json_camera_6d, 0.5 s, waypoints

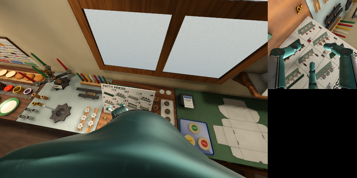R -143 156 708, -35 -18 92, -9 -97 -23, 75, tips 0 -46 153, 40 23 152, -40 23 153. Base. Camera 838, 0 -51 -86
{"arm": {"position": [-0.143, 0.156, 0.708], "rotation": [-0.931, 0.158, -0.329, -0.085, -0.970, -0.226], "gripper": 0.075, "thumb": [0.000, -0.046, 0.153], "index": [0.040, 0.023, 0.152], "middle": [-0.040, 0.023, 0.153]}, "base": [0.000, 0.000, 0.000]}

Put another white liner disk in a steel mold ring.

{"arm": {"position": [-0.145, 0.092, 0.688], "rotation": [-0.865, -0.413, -0.285, 0.463, -0.876, -0.137], "gripper": 0.076, "thumb": [0.000, -0.046, 0.153], "index": [0.040, 0.023, 0.152], "middle": [-0.041, 0.024, 0.153]}, "base": [0.000, 0.000, 0.000]}
